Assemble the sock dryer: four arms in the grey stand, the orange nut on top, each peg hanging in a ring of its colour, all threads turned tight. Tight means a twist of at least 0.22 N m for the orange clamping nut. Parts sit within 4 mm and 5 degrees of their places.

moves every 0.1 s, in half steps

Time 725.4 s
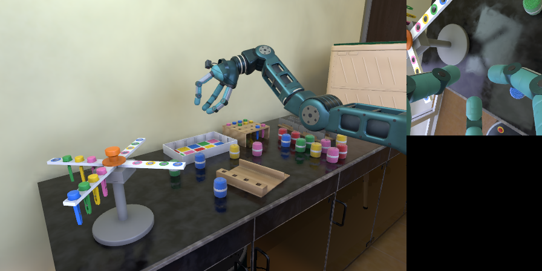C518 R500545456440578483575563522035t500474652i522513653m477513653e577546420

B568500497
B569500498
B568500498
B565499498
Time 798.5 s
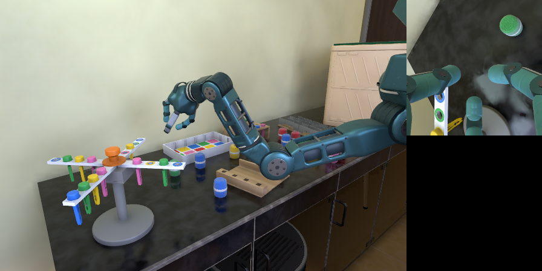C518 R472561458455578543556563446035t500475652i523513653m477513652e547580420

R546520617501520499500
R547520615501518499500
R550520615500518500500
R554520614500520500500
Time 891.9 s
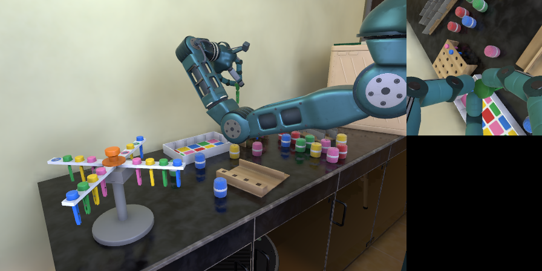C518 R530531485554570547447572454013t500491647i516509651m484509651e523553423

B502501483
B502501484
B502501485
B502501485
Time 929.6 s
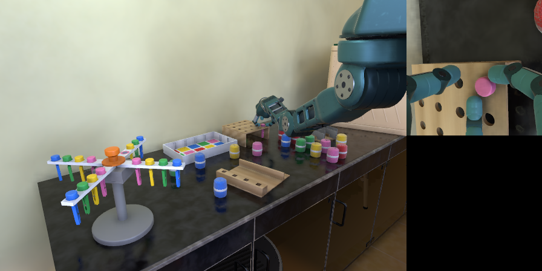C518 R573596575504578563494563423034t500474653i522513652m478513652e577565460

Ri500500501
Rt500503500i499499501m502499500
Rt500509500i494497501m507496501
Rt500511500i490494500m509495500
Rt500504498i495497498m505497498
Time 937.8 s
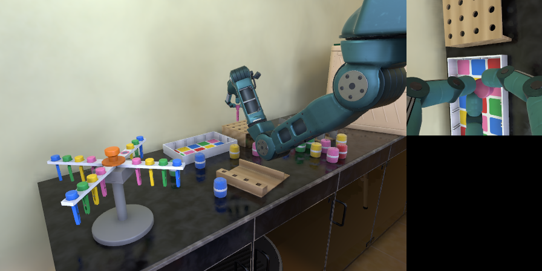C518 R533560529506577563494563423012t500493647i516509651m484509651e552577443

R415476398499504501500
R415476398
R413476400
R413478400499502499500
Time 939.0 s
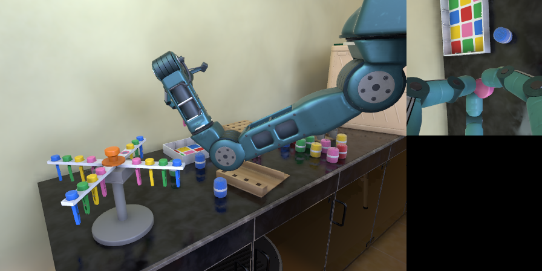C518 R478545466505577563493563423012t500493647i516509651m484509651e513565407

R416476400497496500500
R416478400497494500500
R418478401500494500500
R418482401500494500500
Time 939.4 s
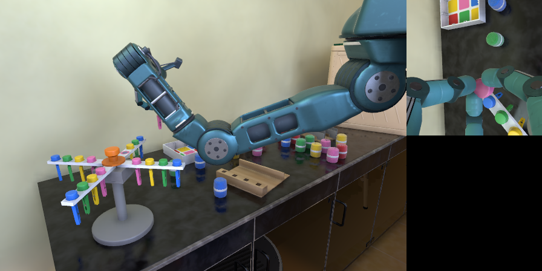C518 R460541445504578563496563423012t500493647i516509651m484509651e505555393

R418486401500492500500
R422496405499492501500
R429502415499492501500
R444506432499492501500
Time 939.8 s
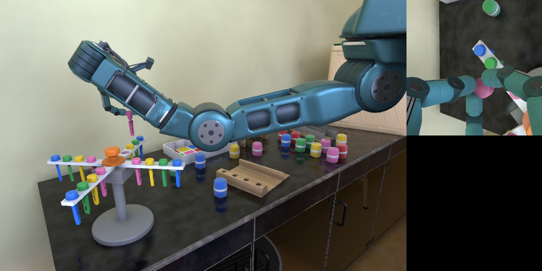C518 R444540427500578563500563422012t500493647i516509651m484509651e500541381

R457506450
R470506465499496501500
R478502476500496500500
R484502482
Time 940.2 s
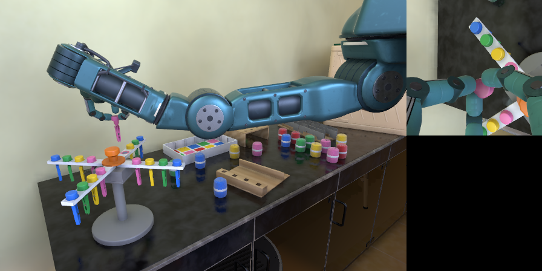C518 R437541420499578563502563422012t500493647i516509651m484509651e499532377

R490502487
R496502493499498501500
hold
hold
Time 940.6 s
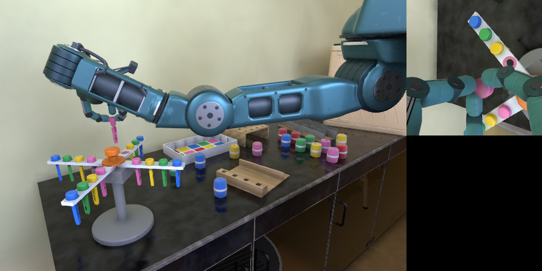C518 R436541418498578563502563422012t500493647i516509651m484509651e499531376

hold
R510510513t500501500i484491491m516491491
R519522524i483490491m517490491
R519530524t500501499m517490490
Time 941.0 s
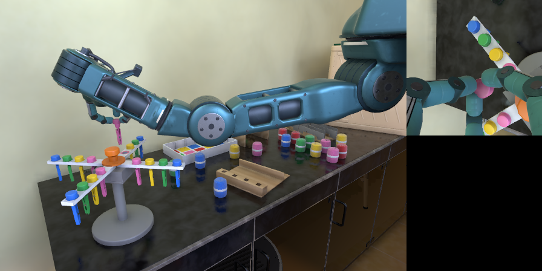C518 R439544421498578563502563422011t500494647i516509651m485509651e500536377

R512530514t500501499i483490490
R506526506
R503522500
R501520499
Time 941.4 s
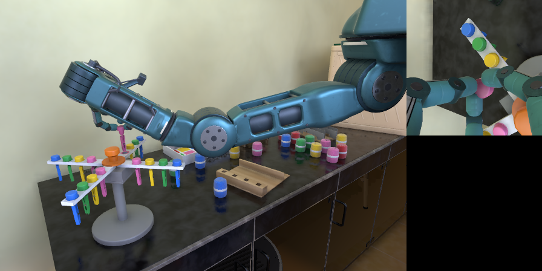C518 R440549422498578563502563422011t500494646i516509651m485509651e501543378

R500520500
R500514500
hold
hold
hold
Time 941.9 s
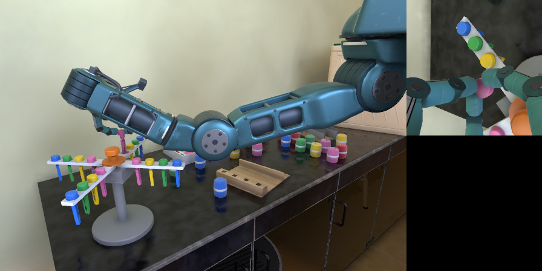C518 R440552422498578563502563422011t500494646i516509651m485509651e502545378

R501520501
R501540501
R500550500499500499500
R499546501
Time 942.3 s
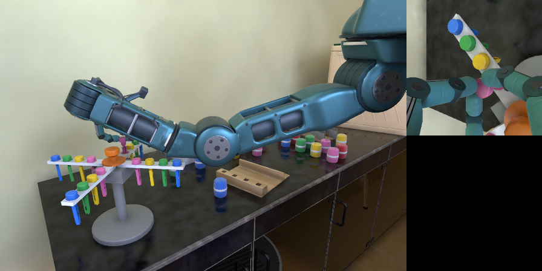C518 R440558422498578562503562422011t500494646i516509651m485509651e503548378

R500536500
R500526500
R500520500
R500522503
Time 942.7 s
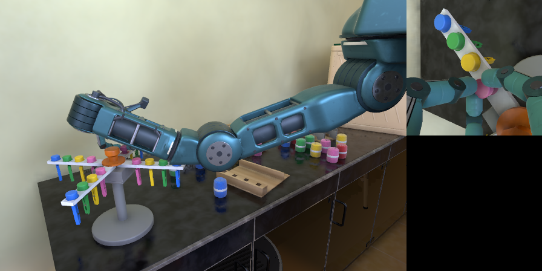C518 R440564422498578562502562422011t500494646i515509651m485509651e504551378

R500528506
R497532506
R497526506
hold
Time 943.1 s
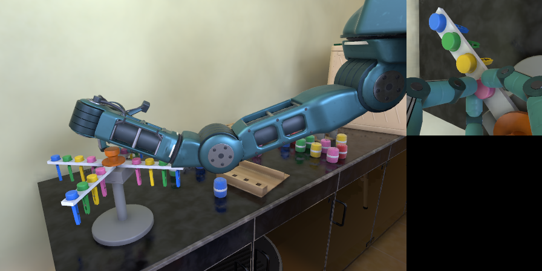C518 R440566423497578563502563422011t500494646i515509651m485509651e504552379

Ri484491491
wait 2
R499510501
R499500501
R499498501t500497502i487493494m513493494
Rt500488504i497498498m503498498
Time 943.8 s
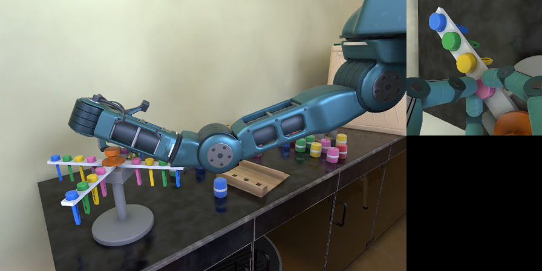C518 R440566423498578562503562422011t500494646i516509651m485509651e504552379

Rt500482506i505503501m495503501
Rt500484505i506504502m493504502
Ri507504502m493504502
hold
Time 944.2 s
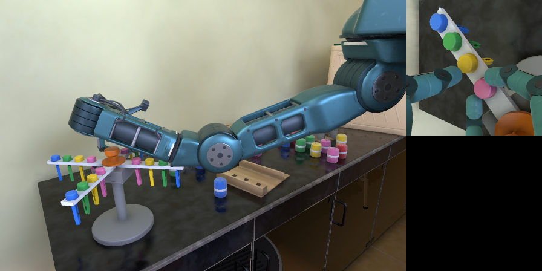C518 R440566423498578562503562422032t500475652i520511652m479512653e504552379

Rm499501500
R500498500i501500500
R501482501i499499500
R500460503t500498500i500500499m499500500
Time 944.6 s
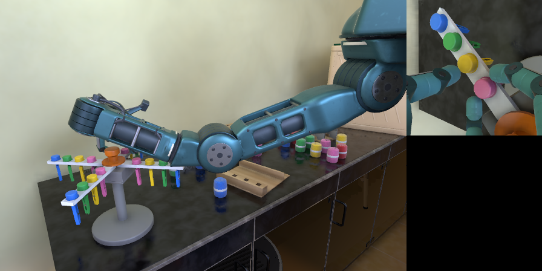C518 R440565423498578562503562422036t500474653i523513653m477513653e504552379

R492438517482496499500t500493500i505503500m494503500
R485426536459490496500t500488500i510506500m490506500
R490420548438484493500t500484500i514508500m486508500
R502422552422478489500t500483500i515509500m485509500
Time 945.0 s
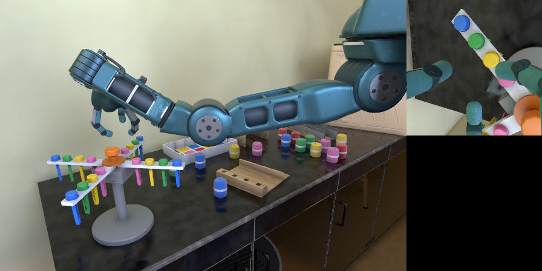C518 R438551428497592540509540409058t500462653i532518653m468518653e499536388

R525424546416474486500t500483500i516509500m484509500
R547426537419474483500t500485500i514508500m486508500
R557438524436480486500
R553450515457488489500
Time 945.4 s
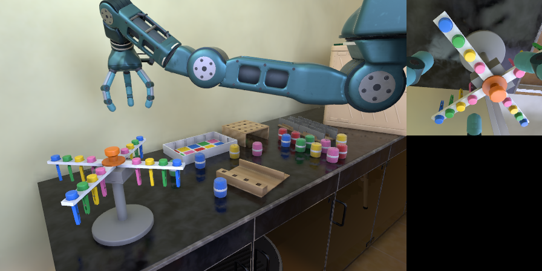C518 R447536435504599486526485405097t500443653i549528653m451528653e503511410

R531472505477494495500
hold
hold
hold
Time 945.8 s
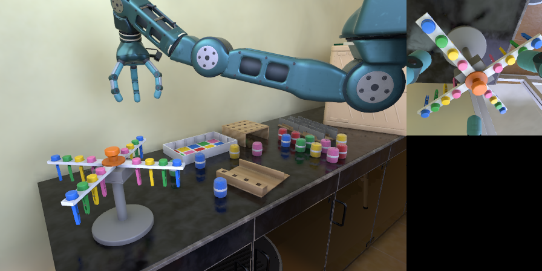C518 R451532435507597476528475407100t500442653i550529653m450529653e505507414

hold
hold
hold
R500500500
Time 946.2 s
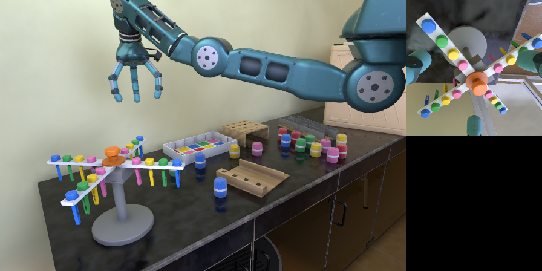C518 R451533435507597476528475407100t500442653i550529653m450529653e504507414

hold
hold
hold
hold
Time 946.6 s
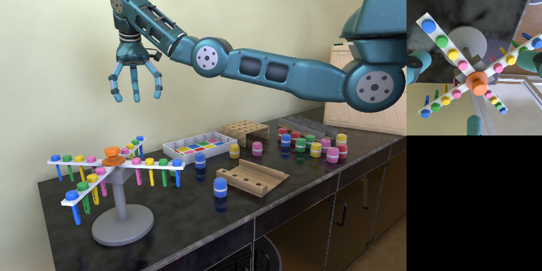C518 R451533435507597476528475407100t500442653i550529653m450529653e504507414

done
